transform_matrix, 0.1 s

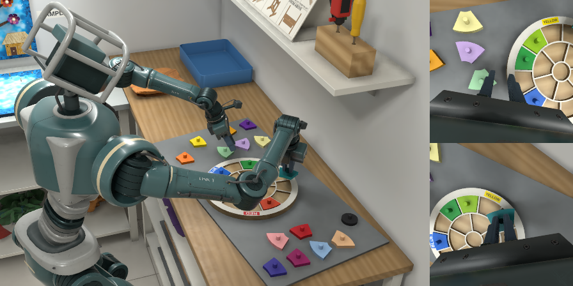R 635 -251 93, 27 14 -95, 41 -91 -2, 11. L 609 -12 77, 34 -26 -90, -63 -77 -1, 28. Base. Camera -565 -1196 1179, 57 61 -55, 74 -67 1
right matrix: 0.871 0.412 0.266 0.635 0.387 -0.911 0.142 -0.251 0.301 -0.020 -0.953 0.093; gripper: 0.011
left matrix: 0.694 -0.634 0.341 0.609 -0.576 -0.773 -0.265 -0.012 0.432 -0.013 -0.902 0.077; gripper: 0.028
base: 0.000 0.000 0.000

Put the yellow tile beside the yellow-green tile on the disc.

right matrix: 0.696 0.686 0.210 0.610 0.636 -0.726 0.262 -0.184 0.332 -0.048 -0.942 0.092; gripper: 0.000
left matrix: 0.715 -0.592 0.371 0.602 -0.530 -0.806 -0.265 0.048 0.456 -0.007 -0.890 0.077
